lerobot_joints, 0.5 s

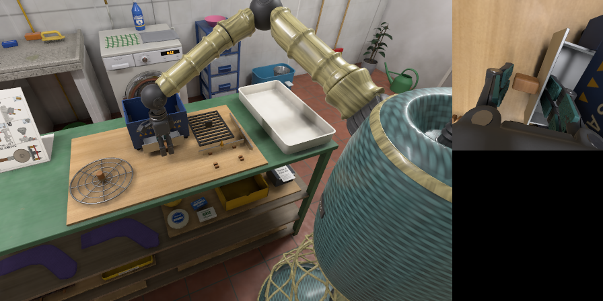R joints 119 42 44 101 -73 -63 11, 762 -275 60, 0 -1 -100, 57 -82 1, 60. Torso joints 639. Base. Camera 360 395 748, 16 -70 -69, -98 -22 1
{"j1.pos": 118.6, "j2.pos": 42.4, "j3.pos": 44.1, "j4.pos": 100.7, "j5.pos": -72.8, "j6.pos": -62.7, "j7.pos": 10.7, "grip.pos": 53, "t1.pos": 639.1, "forward.pos": 0.0, "left.pos": 0.0, "turn_left.pos": 0.0}

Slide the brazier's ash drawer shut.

{"j1.pos": 122.2, "j2.pos": 42.4, "j3.pos": 45.4, "j4.pos": 102.7, "j5.pos": -70.8, "j6.pos": -65.9, "j7.pos": 11.9, "grip.pos": 53, "t1.pos": 637.7, "forward.pos": 0.0, "left.pos": 0.0, "turn_left.pos": 0.0}
